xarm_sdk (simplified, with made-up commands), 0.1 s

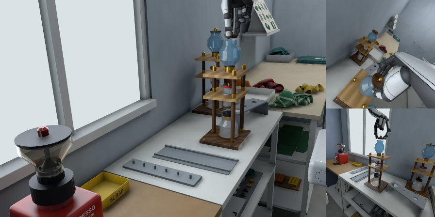R 554 -172 481, 0 0 -100, 10 -100 0, 52, tips 22 28 176, 34 101 178, 9 101 178, -14 61 79, -31 60 72. Base. Camera 121 1099 593, 50 -81 -31, -86 -51 -5
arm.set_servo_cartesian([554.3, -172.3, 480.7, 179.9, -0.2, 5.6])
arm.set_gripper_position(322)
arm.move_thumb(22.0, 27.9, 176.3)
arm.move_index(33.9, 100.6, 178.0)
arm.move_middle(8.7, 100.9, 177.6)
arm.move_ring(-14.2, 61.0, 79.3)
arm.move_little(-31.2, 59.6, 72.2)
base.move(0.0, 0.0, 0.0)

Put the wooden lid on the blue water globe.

arm.set_servo_cartesian([555.4, -171.1, 478.0, 179.9, -0.1, 5.6])
arm.set_gripper_position(229)
arm.move_thumb(23.2, 43.4, 173.4)
arm.move_index(32.9, 91.8, 176.3)
arm.move_middle(8.7, 93.5, 175.6)
arm.move_ring(-14.4, 61.4, 79.0)
arm.move_little(-30.6, 59.6, 72.3)
